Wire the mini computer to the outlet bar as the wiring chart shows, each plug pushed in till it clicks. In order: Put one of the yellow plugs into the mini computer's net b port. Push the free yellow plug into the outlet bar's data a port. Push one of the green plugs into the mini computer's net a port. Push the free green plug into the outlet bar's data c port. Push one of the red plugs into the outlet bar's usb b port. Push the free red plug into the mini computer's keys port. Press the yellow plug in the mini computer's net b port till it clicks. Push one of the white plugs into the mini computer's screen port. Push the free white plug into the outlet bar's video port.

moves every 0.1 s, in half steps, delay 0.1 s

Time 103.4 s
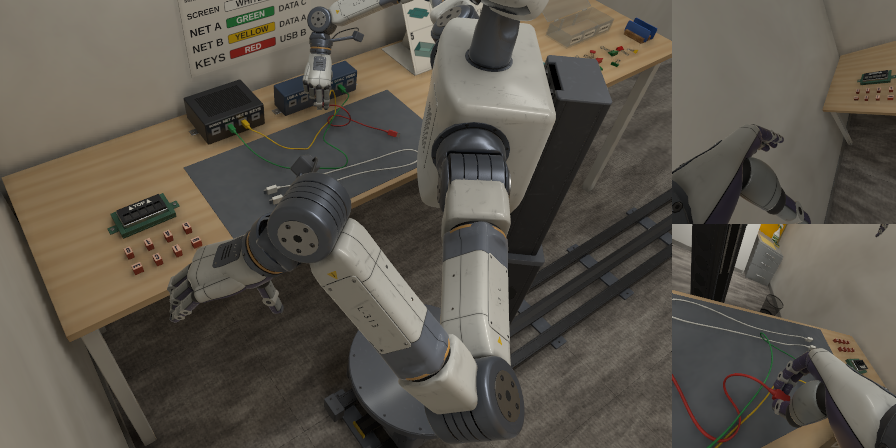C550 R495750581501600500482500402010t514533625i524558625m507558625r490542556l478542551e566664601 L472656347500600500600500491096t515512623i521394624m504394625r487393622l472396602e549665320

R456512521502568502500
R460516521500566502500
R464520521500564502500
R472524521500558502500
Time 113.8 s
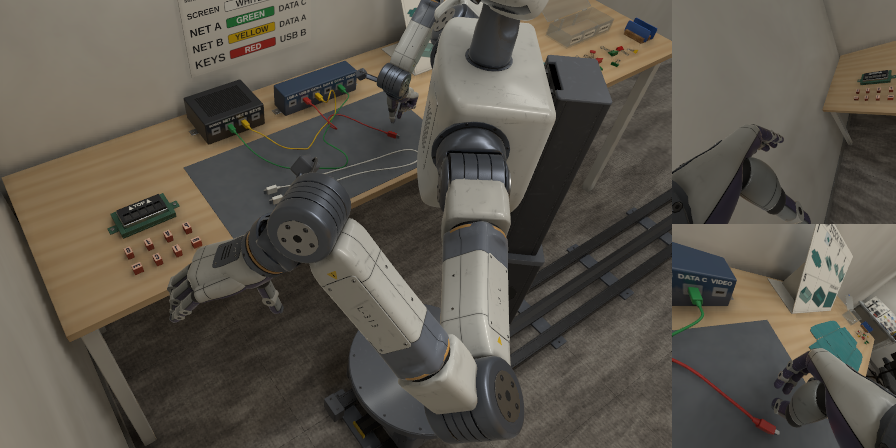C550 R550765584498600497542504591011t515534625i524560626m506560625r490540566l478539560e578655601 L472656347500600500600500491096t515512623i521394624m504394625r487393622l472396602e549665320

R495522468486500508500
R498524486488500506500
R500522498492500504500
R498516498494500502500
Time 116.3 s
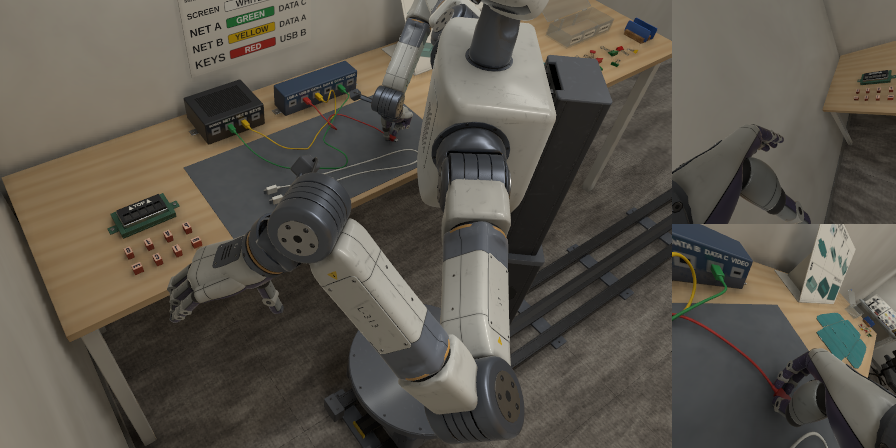C550 R547772575500600501542500591009t516536624i524560625m505560625r491540560l479539555e568669601 L472656347500600500600500491096t515512623i521394624m504394625r487393622l472396602e549666320

Rt499491501i500507501m501506501l500500502
Rt499491501m501503501r499500502l500500502
Rt500493501i500505500
Rt500494501i500504500r500500502l500500502
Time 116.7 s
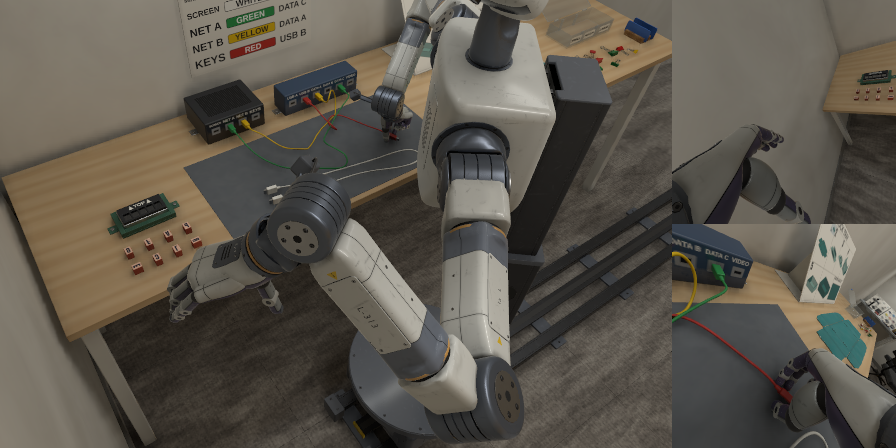C550 R547772575500600500542500591022t515528624i524565625m506566625r490540564l479539558e568669601 L472656347500600500600500491096t515512623i521394624m504394625r487393622l472396602e549665320

R500502502500510500500r500500502
R502500502500522500500t500497501
R504500500500528500500t501504499i500498499m500498499
R504500500500530500500t501510498i499496499m499496498r500500497l501501498
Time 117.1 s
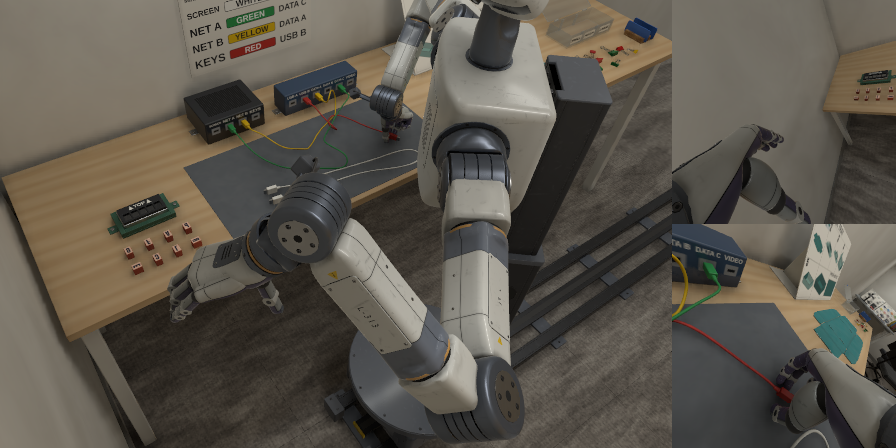C550 R548772575500600500551500586027t514525625i524568625m507566626r490540566l478539560e568669601 L472656347500600500600500491096t515512623i521394624m504394625r487393622l472396602e549665320

R502500502500522500500t501511497i499496499m499495498
Rt501509498i500497500r500500497l501501497
Rt500495501i501501501m500503501r500500499l501500500
Rt500494502m501503502r500500503l500499502
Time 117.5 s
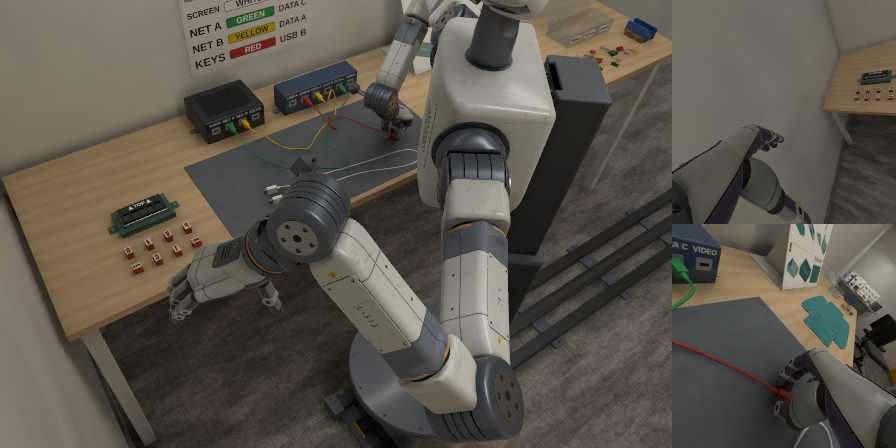C550 R548772575500600500561500579012t516536622i523564624m506562624r490540563l479540557e568669601 L472656347500600500600500491096t515512623i521394624m504394625r487393622l472396602e549665320

Rt500496501m501501501r500500503
R500502500t500498501i500499500m500500501
Rt500503501i500495500m500495500
hold
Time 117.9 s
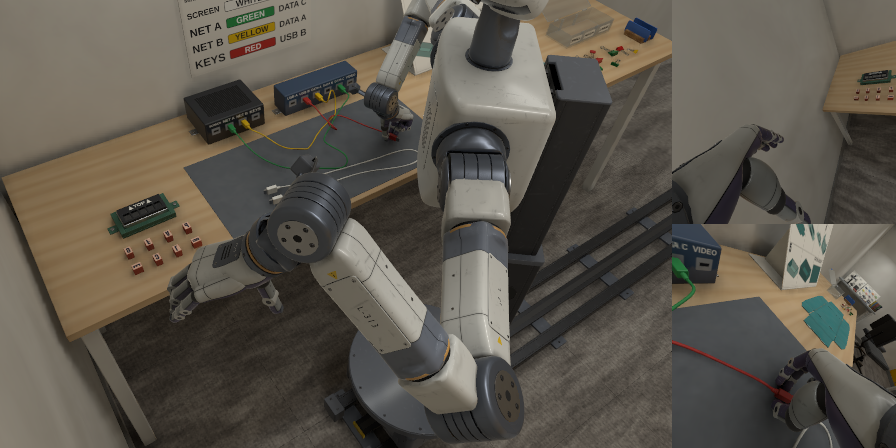C550 R548772575500600501561500579019t515530624i524565625m506564625r490540566l479539559e568669601 L472656347500600500600500491096t515512623i521394624m504394625r487393622l472396602e549665320

Rt500504500i500495500m500495500
Rt500506500i500495500m500495500
Ri500495500m500495500
Rt499506500i500495500m500495500
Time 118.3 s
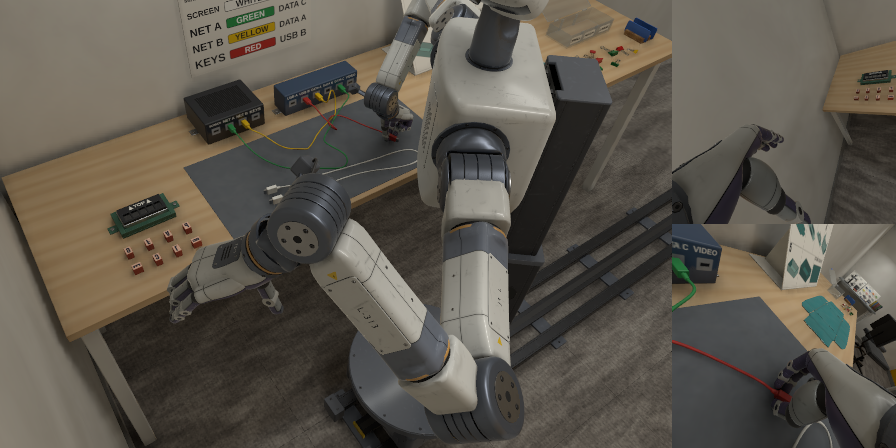C550 R548772575499600500561500579010t516533625i524559625m506558626r490540566l479539559e568669601 L472656347500600500600500491096t515512623i521394624m504394625r487393622l472396602e549665320

Rt499508499i500495500m500494500
Rt499504499i500495500m500500499
Rt500508497i499498499m500497498
Rt501518494i498495497m499493496r500500498l500501499
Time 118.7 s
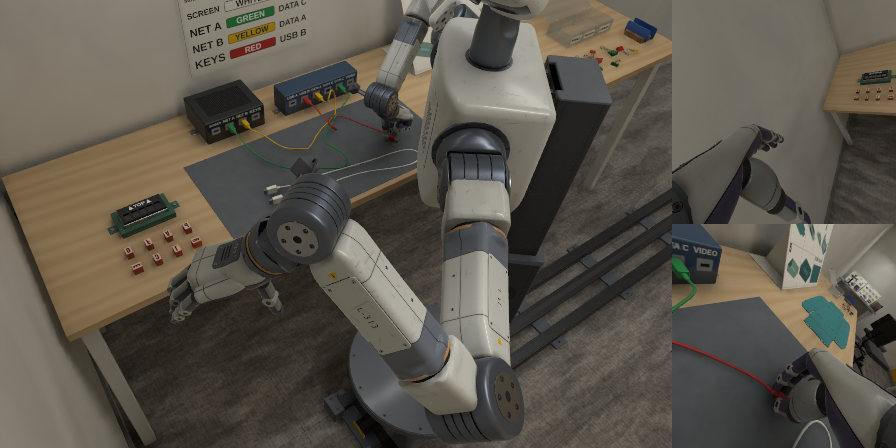C550 R548772575499600500561500579006t515533626i525554626m507555626r490540566l479539559e568669601 L472656347500600500600500491096t515512623i521394624m504394625r487393622l472396602e549666320

Rt503528489i497491495m499488494r500500497l501500497
Rt503531487i497488495m499486493
Ri497487495r500500497l501500497
Rt501515495i499494498m498493497r500500499l500501500
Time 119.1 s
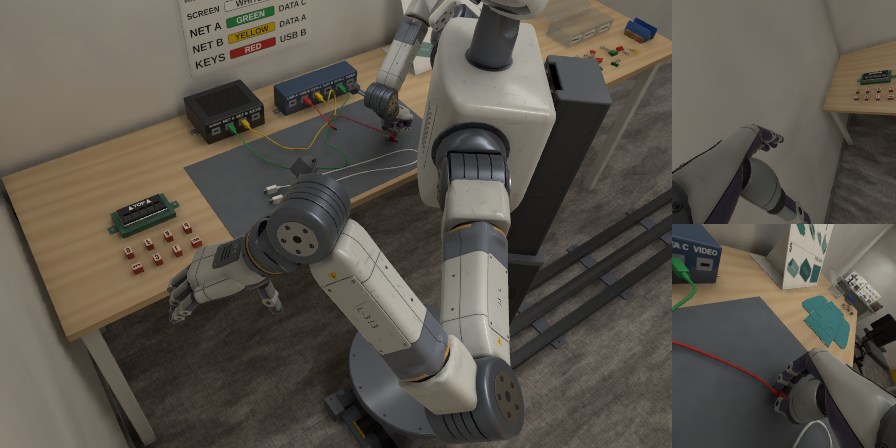C550 R548772575499600500561500579004t516536625i523554625m509554625r490540563l479539557e568669601 L472656347500600500600500491096t515512623i521394624m504394625r487393622l472396602e549666320

Rt499500500i500501500m497500500r500500501l500500501
Rt500498500i500503500m498502500
Rt500496500i500504500m500504500l500500501
Rt500493500i500507500m500508500r500500501l500500501
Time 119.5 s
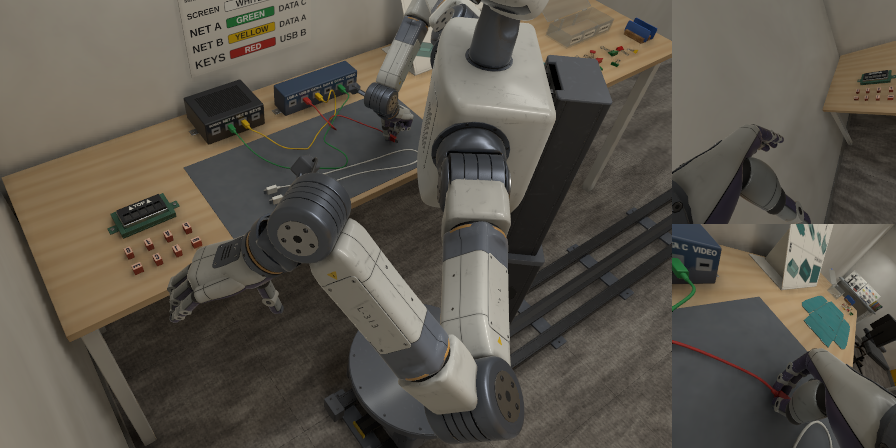C550 R548772575499600500561500579007t515534625i524557625m507556626r490540563l479539557e568669601 L472656347500600500600500491096t515512623i521394624m504394625r487393622l472396602e549665320

Rt500493500i500507500m499508500r500500502l500500502
Rt499493500i500504500m499505500
hold
R500494498t499496500
